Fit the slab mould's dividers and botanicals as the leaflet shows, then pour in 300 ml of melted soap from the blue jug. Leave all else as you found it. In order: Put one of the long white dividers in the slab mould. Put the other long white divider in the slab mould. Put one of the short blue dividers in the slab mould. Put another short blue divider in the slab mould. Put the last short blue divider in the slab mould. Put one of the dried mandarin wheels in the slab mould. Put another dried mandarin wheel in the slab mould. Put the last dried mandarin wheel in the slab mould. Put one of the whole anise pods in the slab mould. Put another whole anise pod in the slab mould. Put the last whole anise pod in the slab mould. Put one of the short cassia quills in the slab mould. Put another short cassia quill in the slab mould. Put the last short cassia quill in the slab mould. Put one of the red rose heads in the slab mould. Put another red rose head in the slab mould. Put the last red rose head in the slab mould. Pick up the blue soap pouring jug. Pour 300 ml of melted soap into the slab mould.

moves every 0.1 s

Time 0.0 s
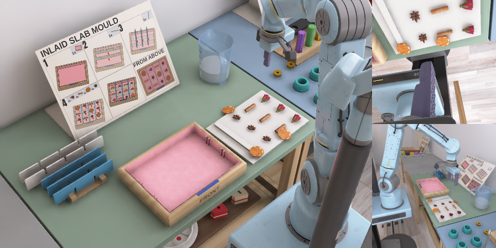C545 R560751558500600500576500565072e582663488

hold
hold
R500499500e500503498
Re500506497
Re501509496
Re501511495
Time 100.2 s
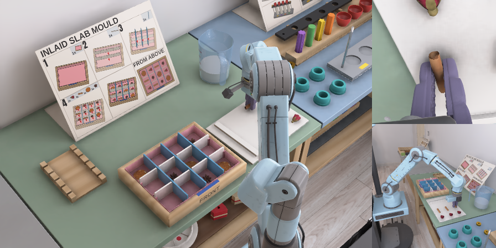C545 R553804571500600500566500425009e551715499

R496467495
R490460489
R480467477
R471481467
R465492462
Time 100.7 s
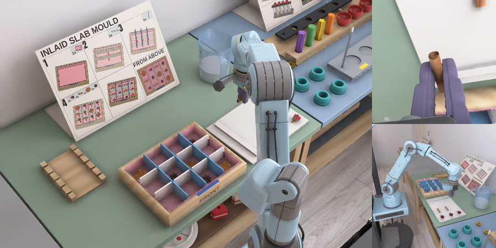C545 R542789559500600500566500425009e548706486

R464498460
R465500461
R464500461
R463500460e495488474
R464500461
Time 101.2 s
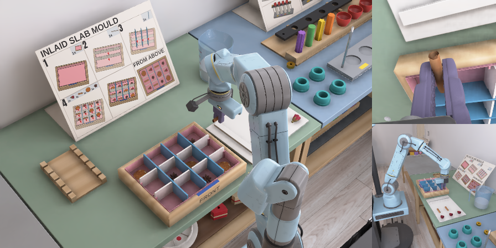C545 R523789538500600500566500425009e543698470

R465500460500501500500
R464500460
R464500461
R463500460
R464500461
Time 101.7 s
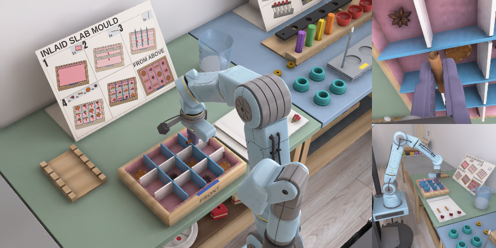C545 R505789518500600500565500424009e539694458

R465500461
R465500460
R464499461
R464499461499501501500
R466501463
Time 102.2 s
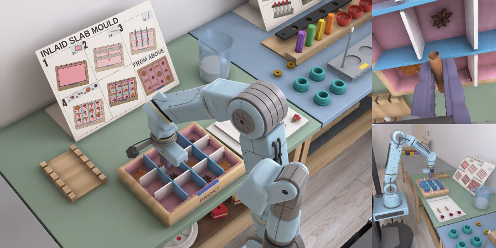C545 R483789494500600500565500424009e536692450

R476504473
R485507484
R493505493
R498502498500500500500
hold
hold
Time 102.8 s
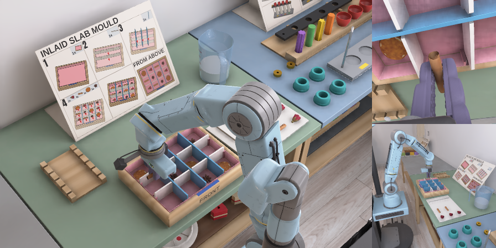C545 R477791487500600500565500424009e533693449

R501508500
R502517499
R501525499
R500529499
R500524500
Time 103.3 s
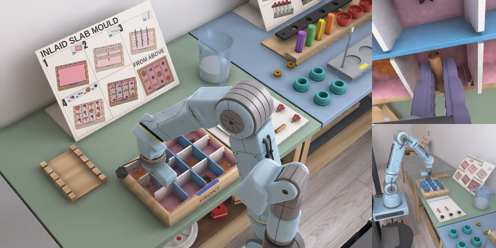C545 R478801487500600500565500424009e528695453

R500514500500500500504
R500506500
R500502500
hold
hold
hold
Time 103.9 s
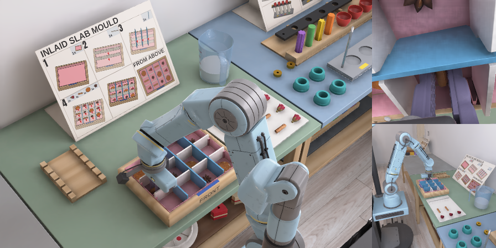C545 R478805487500600500565500424013e526696455

R500490500
R500479500
R502466501
R505460505
R518470518500499500500
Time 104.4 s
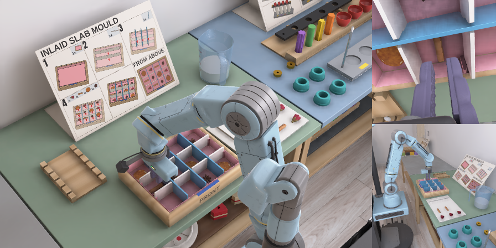C545 R478793488500600500565500424013e533693449

R532486531500499500519
R539497537
R540500538
R540501539
R539501538500499500500
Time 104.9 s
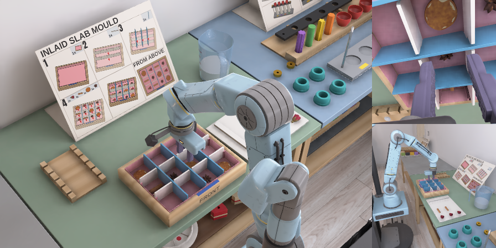C545 R499788507499600500565500424032e540692452

R539500538
R540501538
R540501538
R541501539501499499500e509506523
R540500539
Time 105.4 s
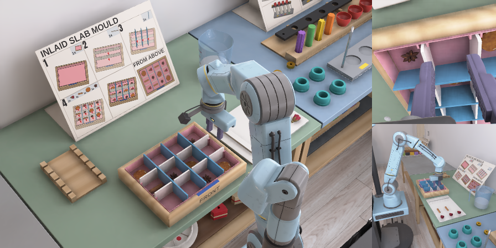C545 R521788528500600500567500426032e543694462

R540501539
R539501538500500500500
R539501538
R540503538
R537506536500499500500
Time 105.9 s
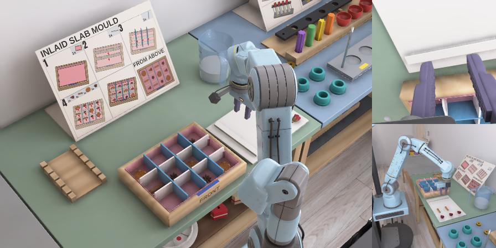C545 R543789550500600500567500426032e548700477

R529506528
R519505518
R509503508
hold
hold
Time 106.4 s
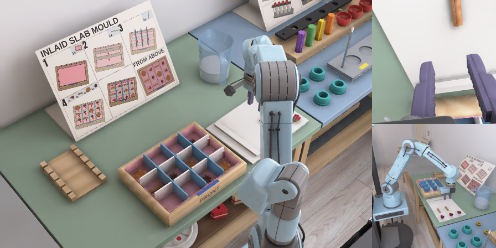C545 R552791558500600499568500426032e551705485

R499499500
R500500500
R505505501
R513511502
R521519504500501500500
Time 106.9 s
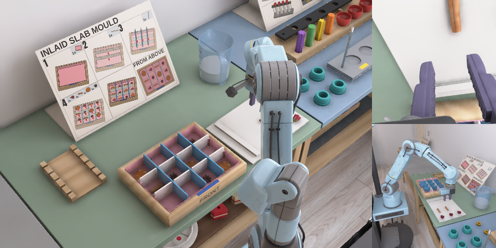C545 R555793559500600500568500426032e552705486

R525524504501502500493
R520527503
R510523501500500499500
R504516499
R503510497500500500500
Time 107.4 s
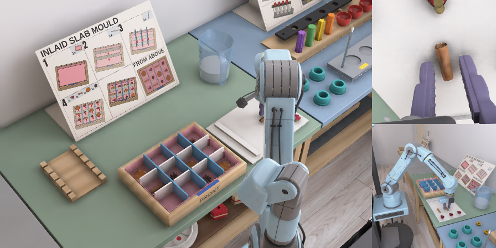C545 R563806560500600500567500426025e555709492

R502505497
hold
R500500500
R500500500500500500484
hold
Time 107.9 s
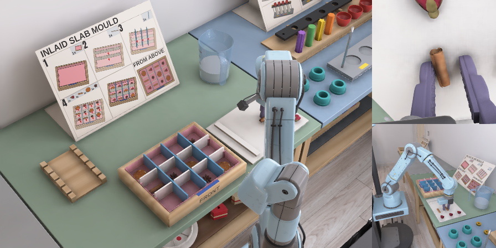C545 R563807559500600500567500425022e555710492

hold
hold
R500500500500500500497
hold
hold
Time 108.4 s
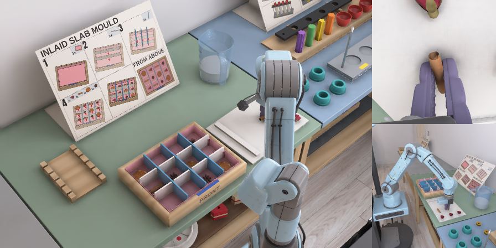C545 R563807559500600500567500425009e555710492

R500491500
R500481499
R497468496
R492460491
R482466479
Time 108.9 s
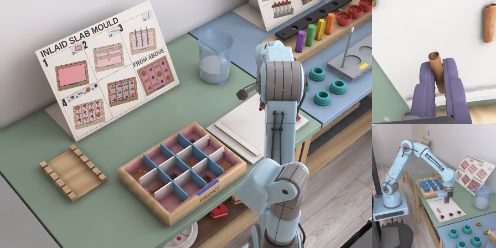C545 R561792556500600500567500425009e554705485

R473479468
R469491463
R467497460
R467500461500501500500
R465500460
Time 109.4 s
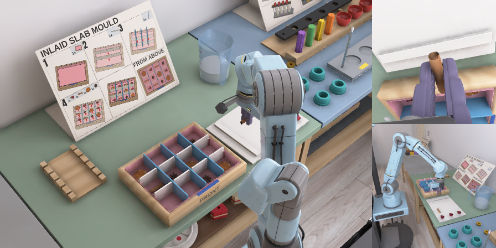C545 R543788535500600501566501425009e549696467

R466500461
R466501460499500500500
R466500459
R467500461
R467500461
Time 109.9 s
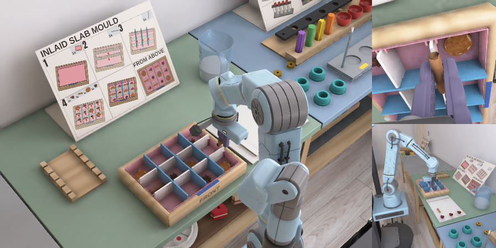C545 R525789513500600500566500425009e547691451

R467500461
R466500460
R466500461500501500500
R467500462
R469501463
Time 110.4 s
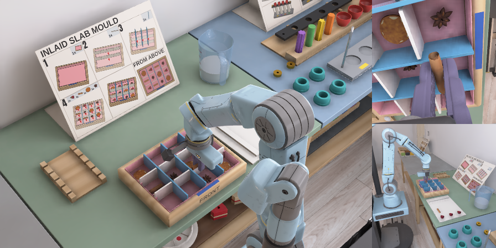C545 R506789492501600501565500424009e547689440

R478504474499500501500
R486507484
R493505493
hold
hold
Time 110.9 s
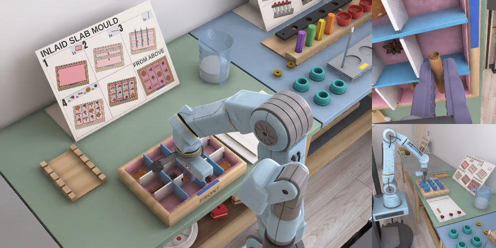C545 R501791485500600500565500424009e546689439

R501509501
R501518501
R501526501
R501528500
R500523500
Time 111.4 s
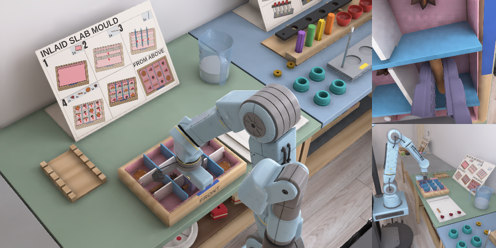C545 R502802486500600500565500424009e541691446

R500515500500500500505
hold
R500502500
hold
hold
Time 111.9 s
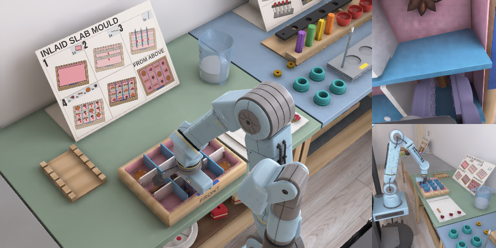C545 R502805486500600500565500424014e539691448

hold
hold
hold
R500491500
R500480500
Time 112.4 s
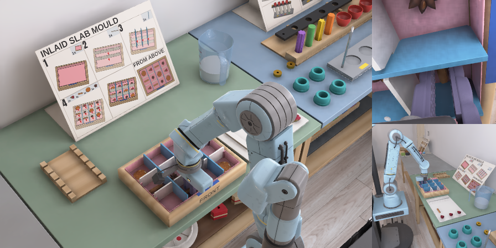C545 R502802486500600500565500424014e540691447

R501467501
R504461504
R516470516
R528484529500499500518
R536494536
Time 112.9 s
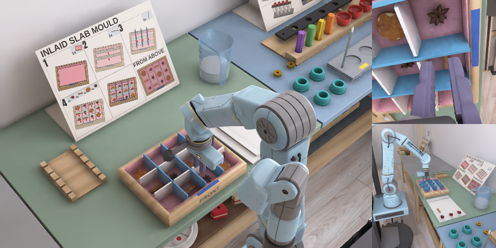C545 R510788494500600500566500425016e548689439

R538499537
R539501538
R538501538501499500500
R539501539
R537501538
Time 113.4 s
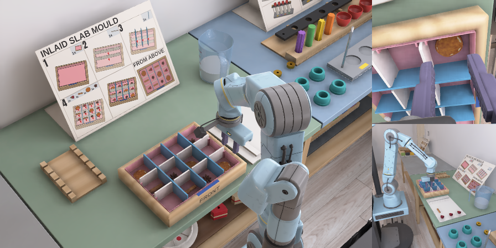C545 R531788515499600500566500425032e548690448

R538501538500500499500e505506528
R538501537500499499500
R539501538
R537502537
R537504537
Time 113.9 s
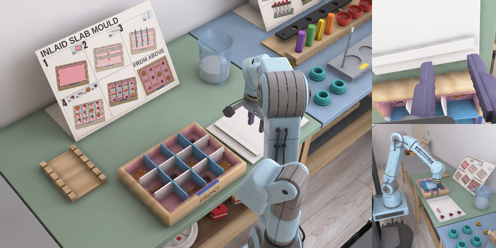C545 R552789536500600500567500426032e551695464

R535505536500499500500
R526505527
R517505517
R509503508
hold
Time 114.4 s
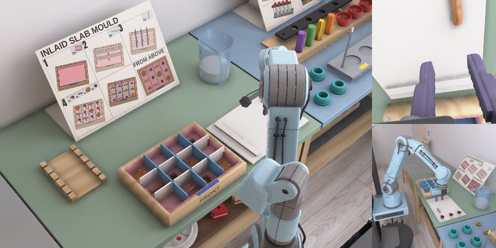C545 R563791546500600500568500427032e554700476

hold
hold
R506505501
R513511503500501500500
R521520505
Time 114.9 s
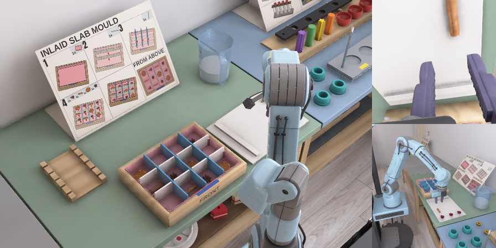C545 R566794547500600500567500426032e555700477

R525525505501501500492
R520526503
R510523500
R505517498
R503510497
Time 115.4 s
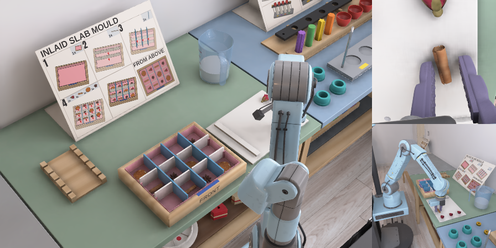C545 R574806548500600500567500426024e559705485

R502504498
hold
R500500500
R500500500500500500484
hold
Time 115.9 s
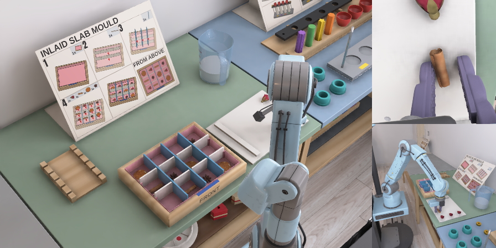C545 R574807547500600501567501426019e559705485

hold
hold
hold
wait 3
R500492500
R499481500
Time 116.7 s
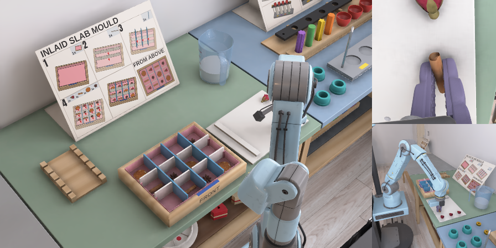C545 R574806547500600500567500426009e559704484

R494468498
R487460496
R473467491
R460481488499501500500
R453492486
